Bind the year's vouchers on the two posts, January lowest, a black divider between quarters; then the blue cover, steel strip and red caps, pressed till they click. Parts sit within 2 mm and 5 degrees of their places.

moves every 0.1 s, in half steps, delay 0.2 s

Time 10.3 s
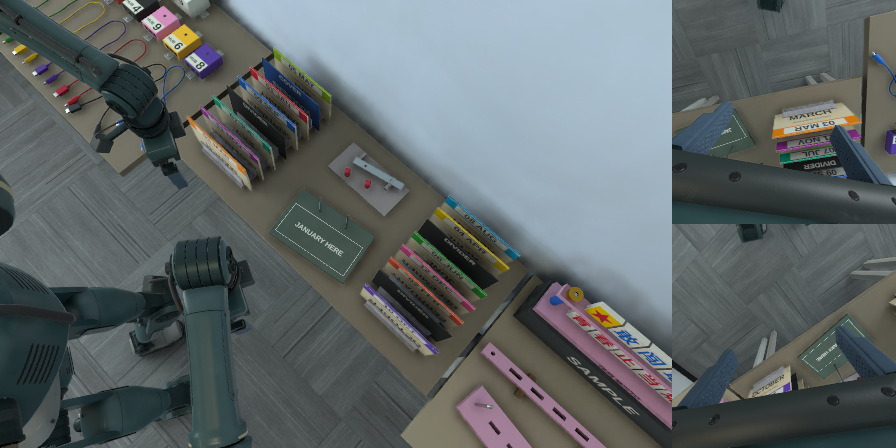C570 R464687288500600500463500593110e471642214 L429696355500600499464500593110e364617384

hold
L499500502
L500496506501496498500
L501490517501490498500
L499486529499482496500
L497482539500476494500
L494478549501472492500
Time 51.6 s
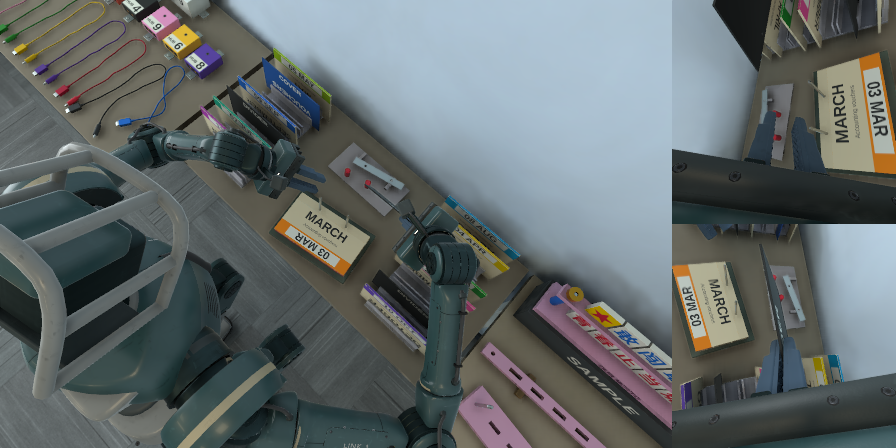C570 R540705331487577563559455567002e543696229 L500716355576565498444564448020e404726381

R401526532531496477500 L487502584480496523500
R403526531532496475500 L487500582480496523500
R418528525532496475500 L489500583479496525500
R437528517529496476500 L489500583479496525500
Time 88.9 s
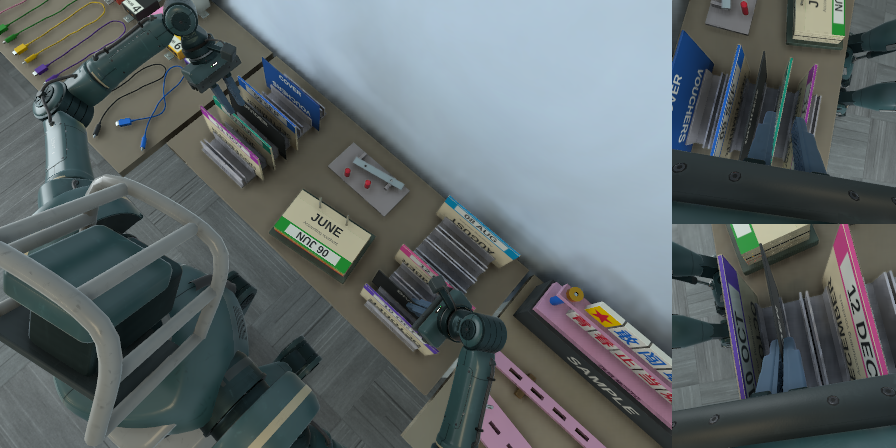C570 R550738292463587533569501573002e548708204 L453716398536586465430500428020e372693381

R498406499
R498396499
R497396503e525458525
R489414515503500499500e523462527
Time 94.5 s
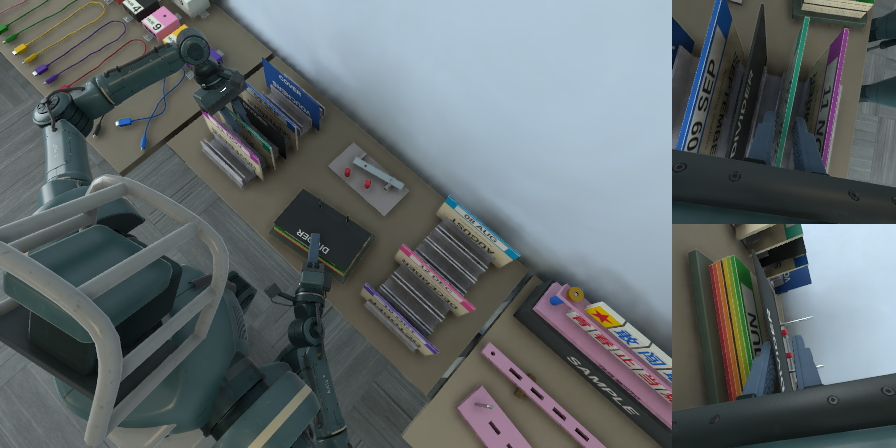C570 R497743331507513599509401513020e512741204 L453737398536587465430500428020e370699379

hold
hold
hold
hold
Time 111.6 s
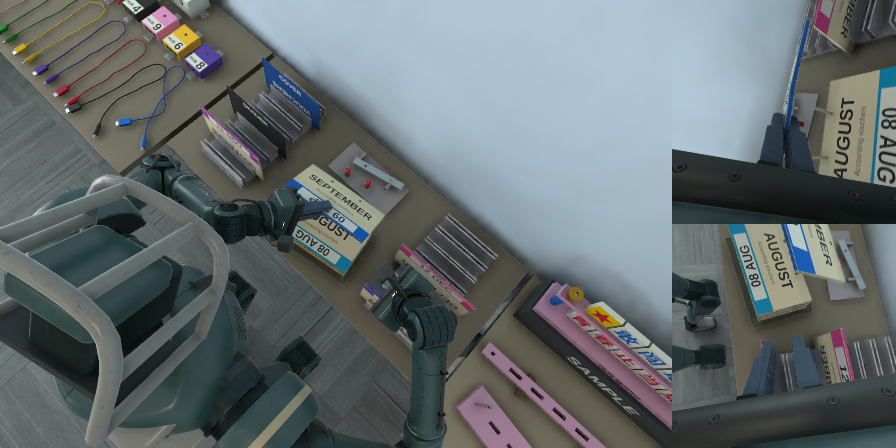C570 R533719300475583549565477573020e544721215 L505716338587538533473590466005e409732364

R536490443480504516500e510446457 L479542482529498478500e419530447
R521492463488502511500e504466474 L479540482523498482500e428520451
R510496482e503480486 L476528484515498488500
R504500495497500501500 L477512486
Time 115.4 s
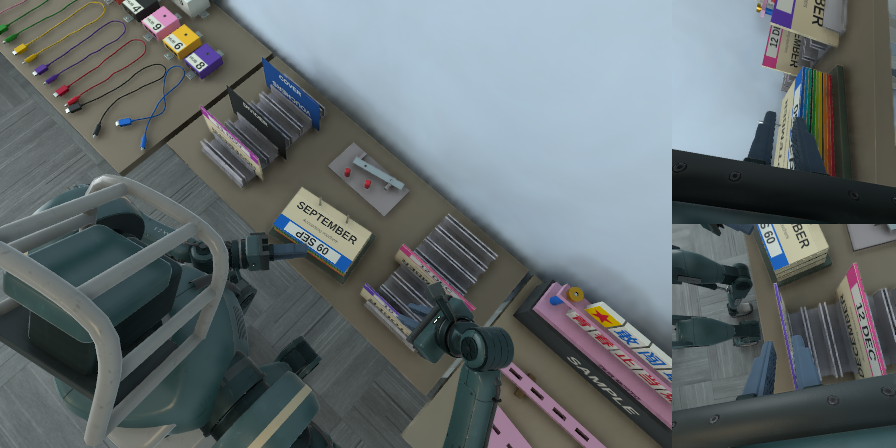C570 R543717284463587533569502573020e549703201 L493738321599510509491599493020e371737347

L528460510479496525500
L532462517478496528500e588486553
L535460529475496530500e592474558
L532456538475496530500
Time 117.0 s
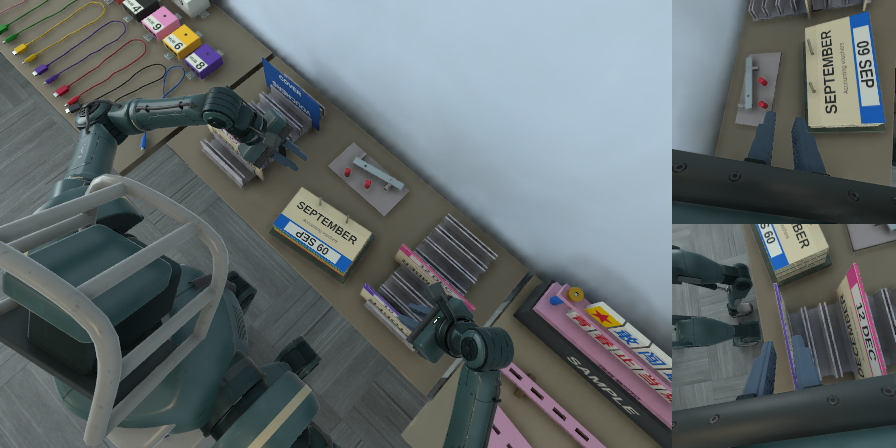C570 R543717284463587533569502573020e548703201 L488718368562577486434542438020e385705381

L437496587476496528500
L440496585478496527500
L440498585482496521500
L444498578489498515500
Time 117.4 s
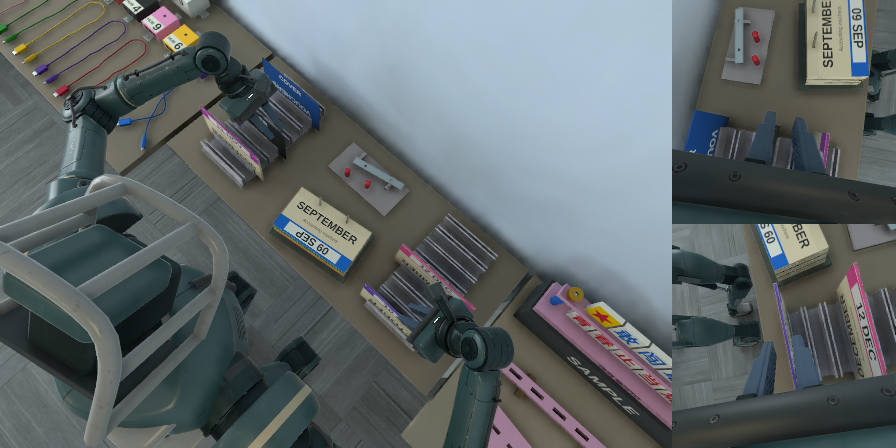C570 R543717284463587533569502573020e548703201 L474717387546584472430515430020e382699383

L454498563
L470496540499500504500
L485498520
L496500507
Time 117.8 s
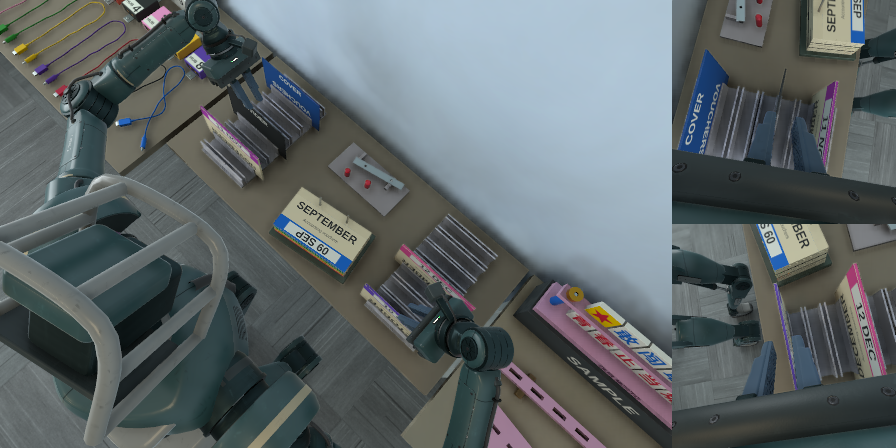C570 R543717284463587533569502573020e548703201 L462716403537586464430500428020e383696384

hold
hold
L500512500502498501500
L500526500
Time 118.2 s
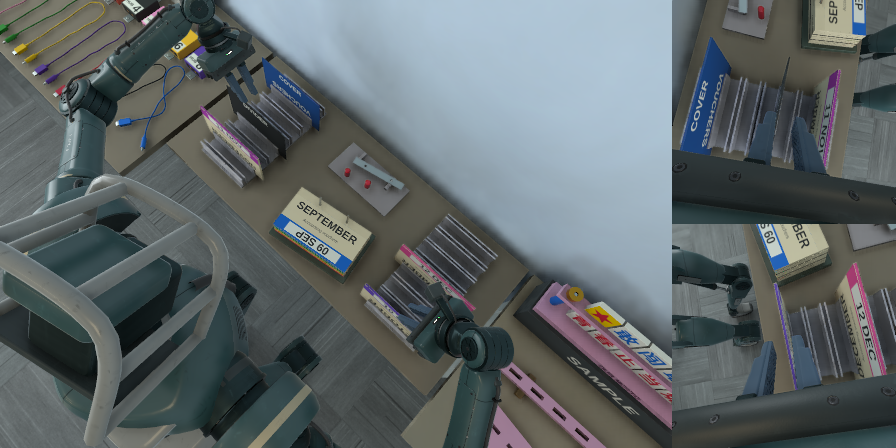C570 R543717284463587533569502573020e548703201 L460716406536586464430499428020e383695385

L500546500
L502562501
L500570500
L500566500
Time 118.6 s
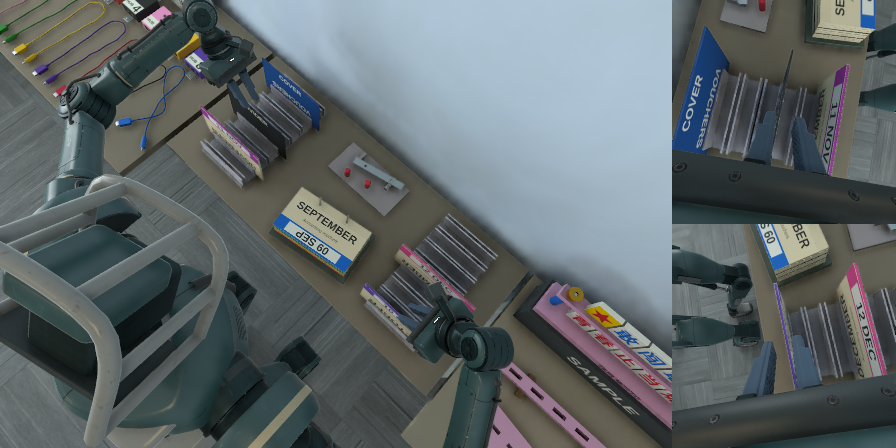C570 R543717284463587533569502573020e548703201 L460723406536587465431500428020e382697384

L500552500
L500534500
L500516500
hold
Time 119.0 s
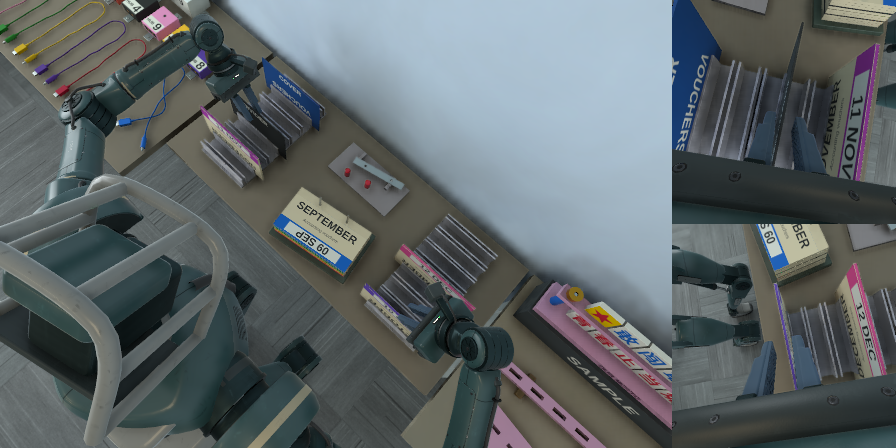C570 R543717284463587533569502573020e548703201 L460736406536587465431500428020e380701382

hold
L500500500500500500480
hold
hold
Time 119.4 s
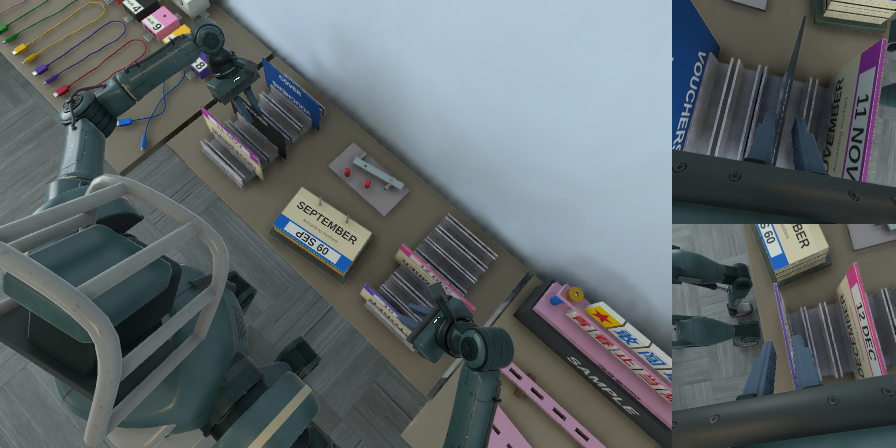C570 R543717284463587533569502573020e548703201 L460737406536587465431500428019e380702382

hold
hold
hold
L500482500
L500460500
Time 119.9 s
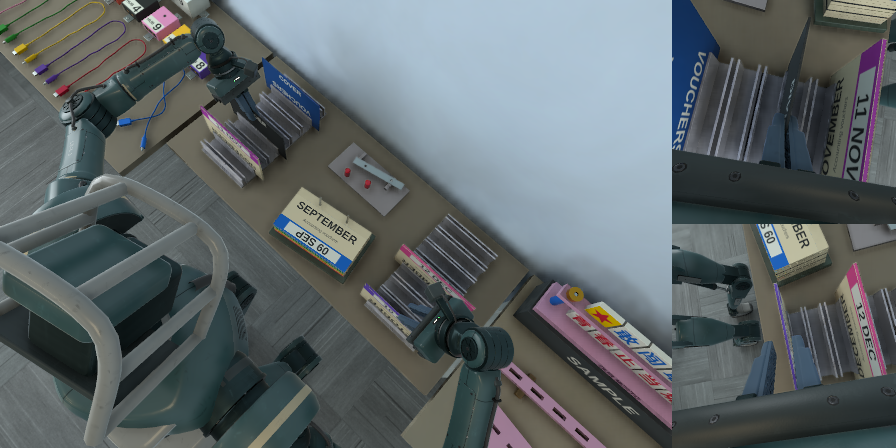C570 R543717284463587533569502573020e548703201 L460737406536587465431500428002e380702382

L500430500e501470511
L501410498e506466513
L503398499
L506400496501500498500
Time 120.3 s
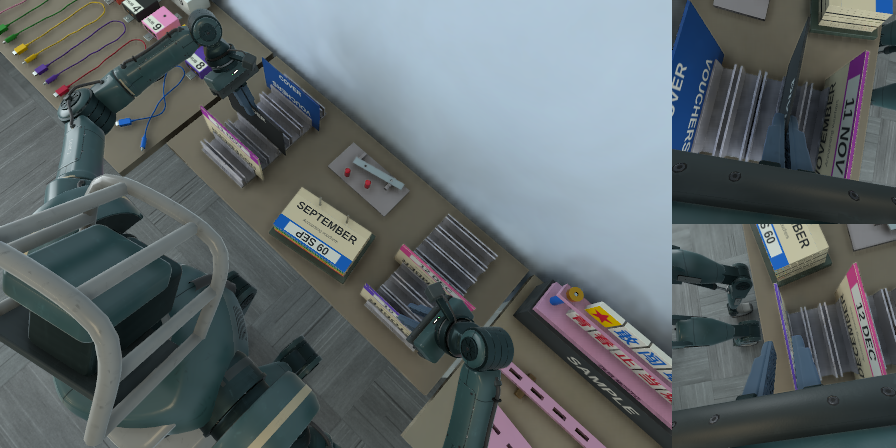C570 R543717284463587533569502573020e549703201 L460728406536587465431500428002e380698383

L516418484503500497500
L525442468506500494500
L539472446515498488500
L550494426521496482500
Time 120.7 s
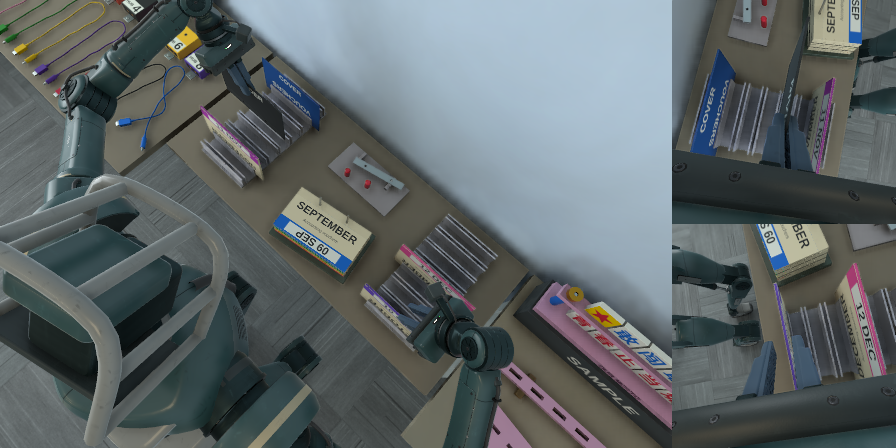C570 R543717284463587533569502573020e549703201 L461708404537587467431502428002e384692386

L554504415524496479500
L557508412527498475500
L556510413529498476500
L558512414529496476500
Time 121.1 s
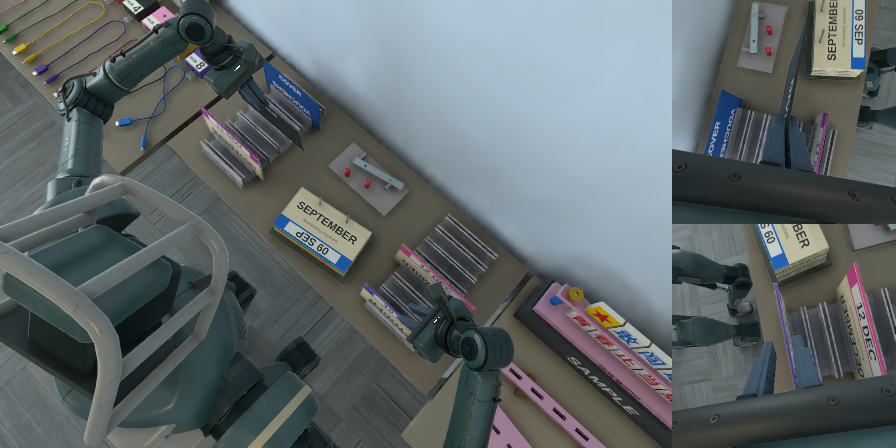C570 R543717284463587533569502573020e548703201 L471705390548586480434520428002e382694384

L561514413530496474500
L558516414529498476500
L558516414529498476500
L560516415529496476500
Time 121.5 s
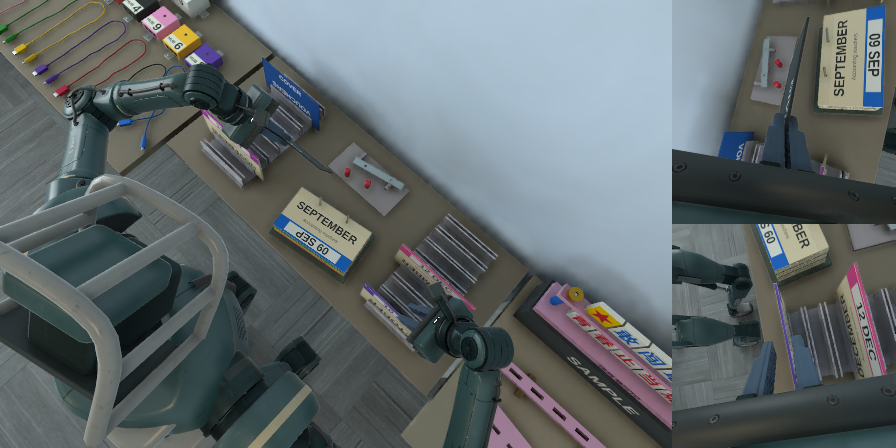C570 R543717284463587533569502573020e549703201 L484707371563578500442547434002e384699384

L560518417530496474500e589564475
L558518416530498474500e593592449
L550518422530498474500e580608424
L538520431529496476500e554606408
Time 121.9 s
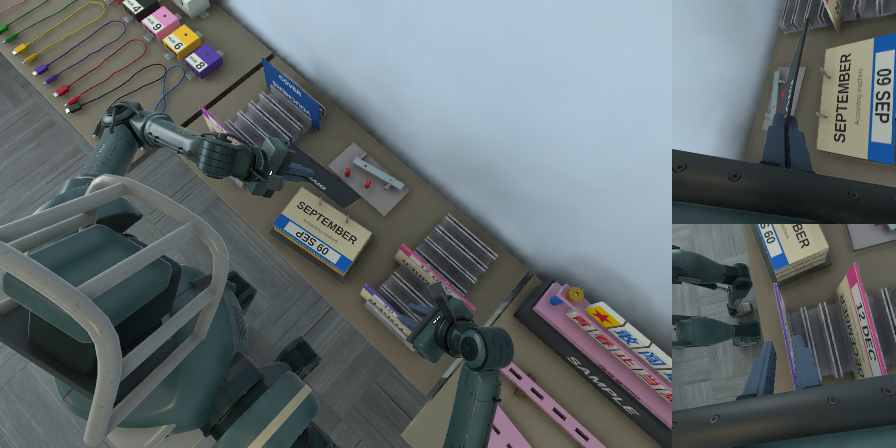C570 R543717284463587533569502573020e549703201 L497711352575564517453570446002e401710381

L521520450529494476500e511590411
L504522470530494474500e468570426
L489530482530496474500e435554442
L482538485529496476500e417544445
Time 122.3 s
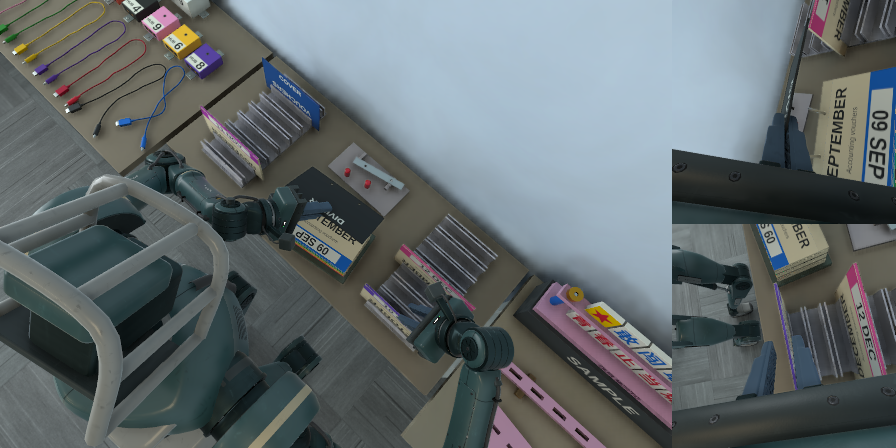C570 R543717284463587533569502573020e549703201 L505715337584544531469587462002e412732363

L479542487526496479500e413534445
L477540488523498482500e420524450
L477526488516500489500e441512468
L476512490e463502485
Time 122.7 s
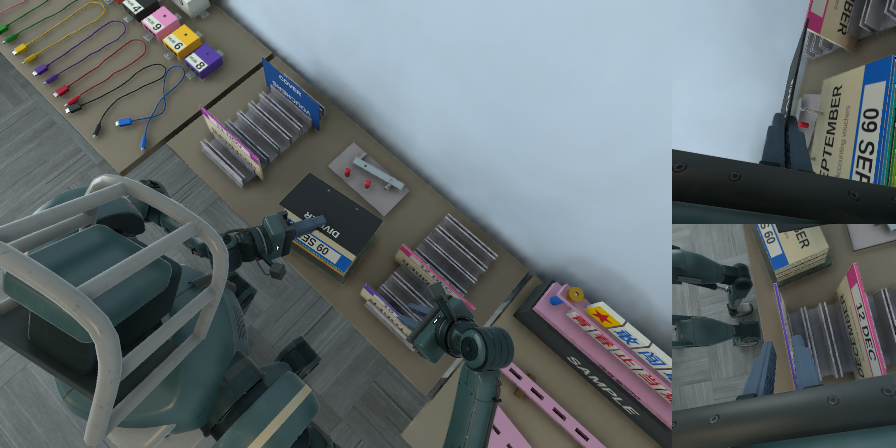C570 R543717284463587533569502573020e549703201 L502723333589521540486597480002e396742350

L485504495e482498496
Le496498501
hold
hold
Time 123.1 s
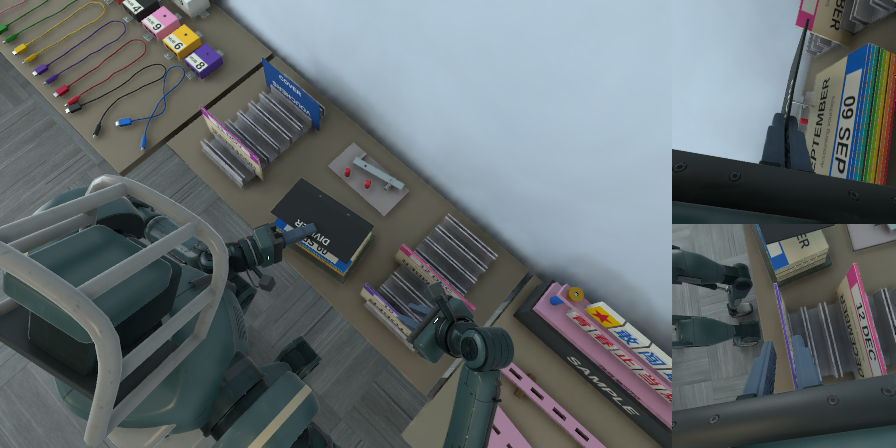C570 R543717284463587533569502573020e549703201 L498727331590514541491599487002e387743345

hold
L502506501501498498500
L503514499
L501522498
L498524499e482502485
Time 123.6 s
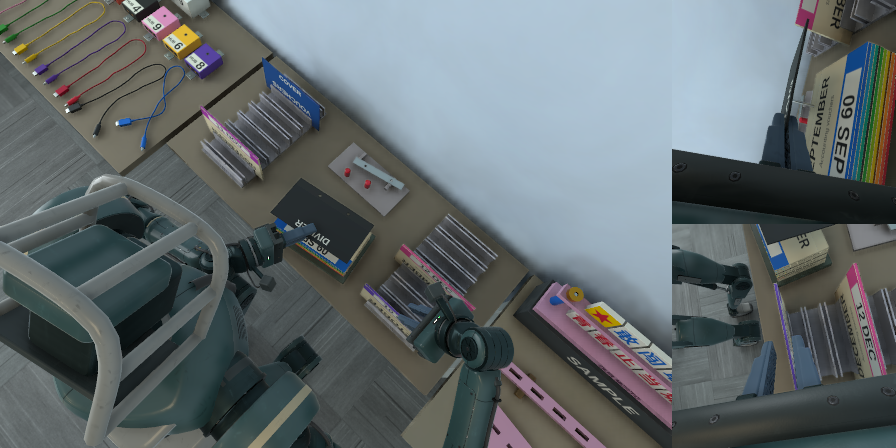C570 R543717284463587533569502573020e549703201 L498728331590513542492599487002e387744345

L500526500e479504480
L500524500e483506482
L500520500e485506482
L500516500e487504483
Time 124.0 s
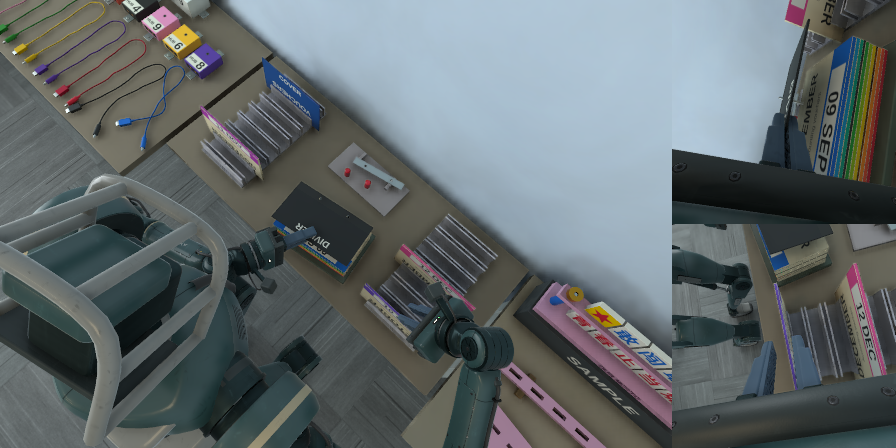C570 R543717284463587533569502573020e548703201 L498733331590513542492599487002e384744342

L500508500e491502489
L500504500
hold
L500500500
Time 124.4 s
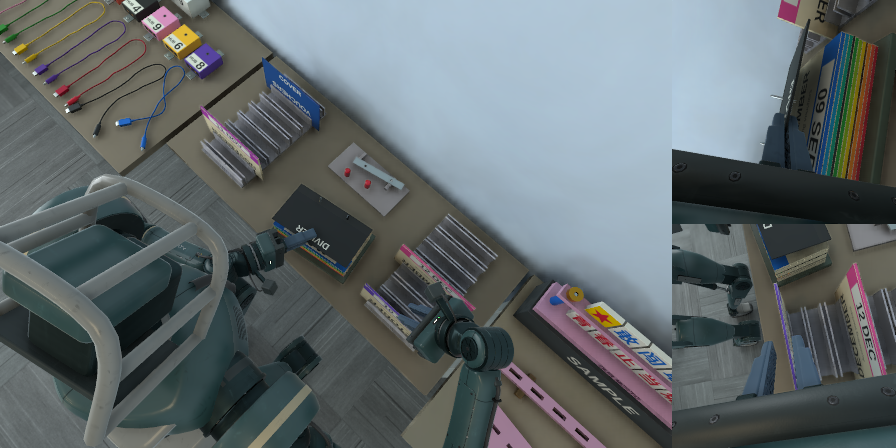C570 R543717284463587533569502573020e548703201 L498736331590513542492599487002e382745339

R500502500 L500502500500500500518
R501510498 L500508500
R501524498499500497500 L500516500
R500544500 L500512500
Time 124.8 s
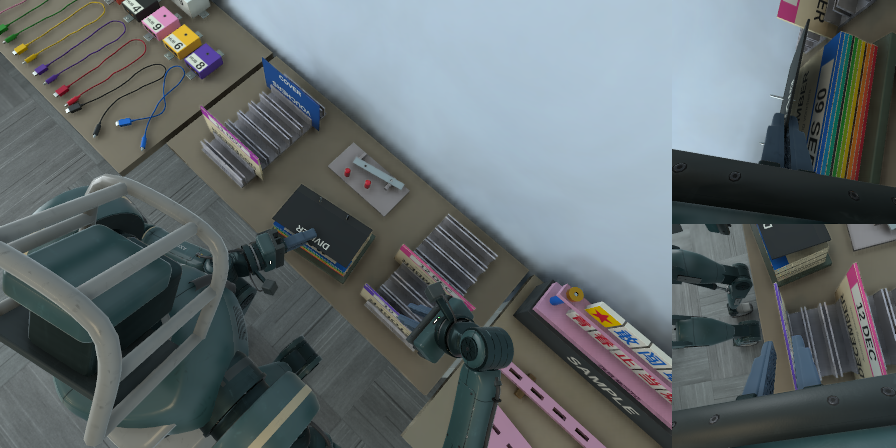C570 R543717284463587533569502573020e548703201 L498736331590513542492599487008e382745338

R500562500
R500568500 L500502500
R500566500
R502552501
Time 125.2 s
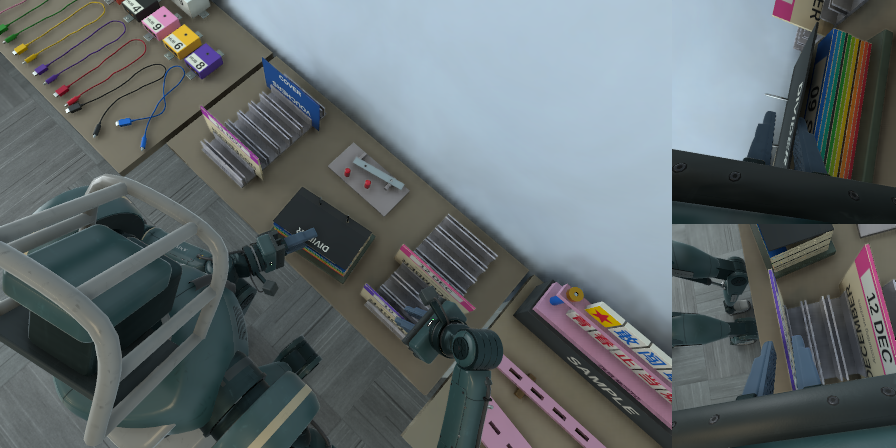C570 R543728284463587533569501573020e546705198 L498738331590513542492599487020e381745338

R502532501500502500500
R500514500
hold
R500500500
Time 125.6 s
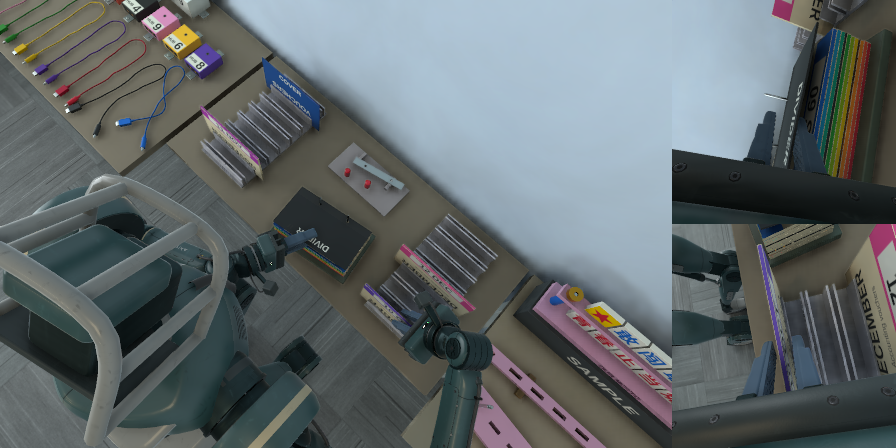C570 R543738284464587533569501572020e544708196 L498738331590513542492599487020e381745338

R500500500500500500480
hold
hold
hold
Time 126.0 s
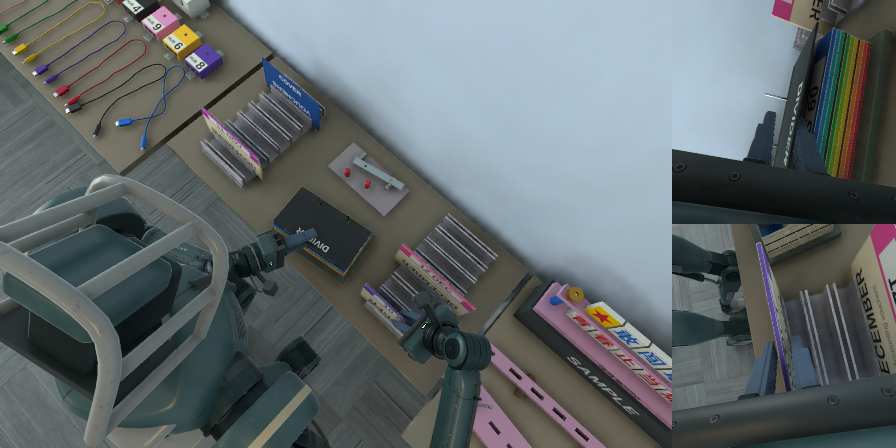C570 R543738284464587533569501572013e543708195 L498738331590513542492599487020e381745338

hold
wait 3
L496500494500508500500
L490500486500518500500e473488512
L484500478500526500500e456482511
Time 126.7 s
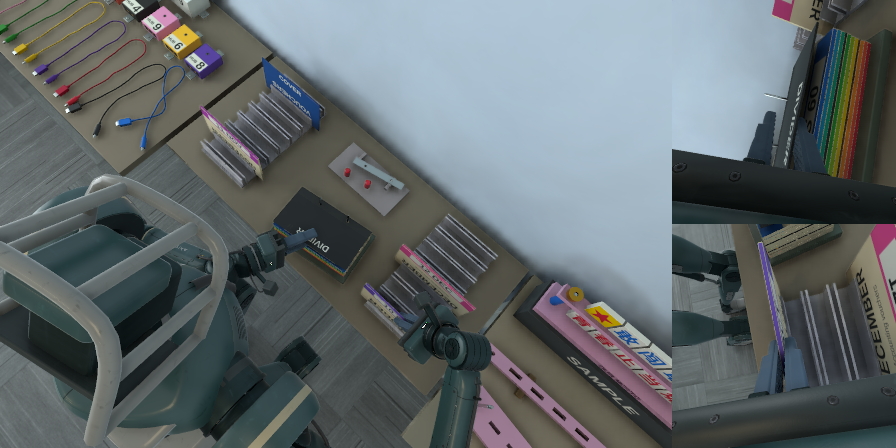C570 R543738284464587533569501572005e543708195 L498738331590513542492599487020e381745338

R500496500 L480500472500534500500e450476511
R500482500 L482502466500536500500e454474516
R500462500 L487506464500534500500
R500436500 L496504469497522501500
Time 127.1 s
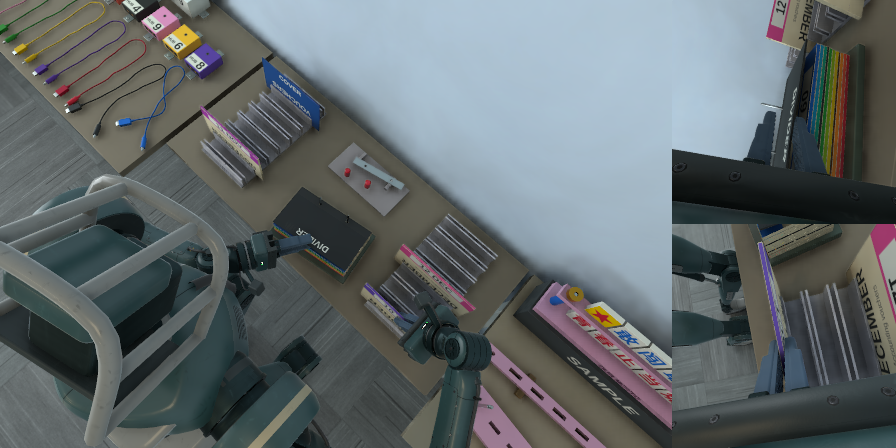C570 R543738284464587533569501572005e543708195 L495738326596513525489599489020e373741341

R500412500 L505500479497510503500
R500400500 L515486486490502509500
R497398501e530462525 L521472494484498518500
R492414512502498501500e528462524 L524466504479498525500
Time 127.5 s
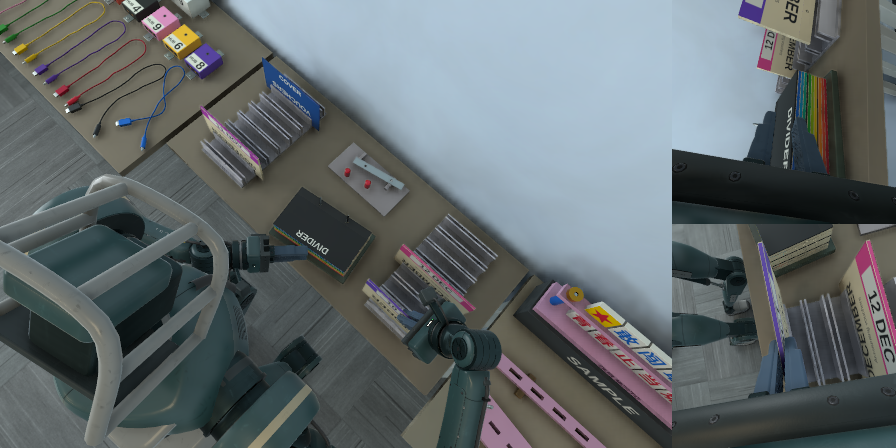C570 R543725284464587533569501572005e547704198 L494739320599514508487599489020e370738345

R485432525505498497500e525466527 L529464514478496528500
R471462543513498492500e516488528 L533460526478496528500
R457486559520498484500 L534456537475496530500
R447500569525498481500 L526456547475496530500e580462558
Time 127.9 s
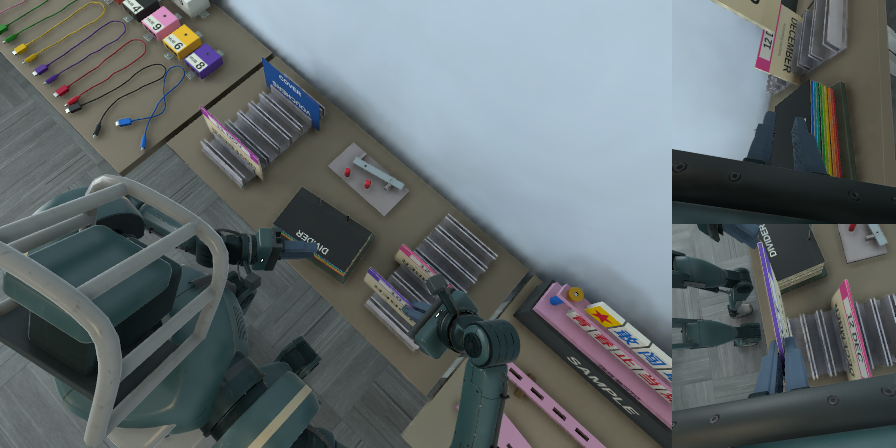C570 R542706287465587534569500573005e553697204 L499732321595531507472593476020e385739353

R444504572529498478500 L515460556475496530500e558452560
R444506572529496476500 L493474571476496528500e514446558
R444508572529496476500e497544560 L471488585476496528500
R444510574529498478500e493548565 L451492589473496529500
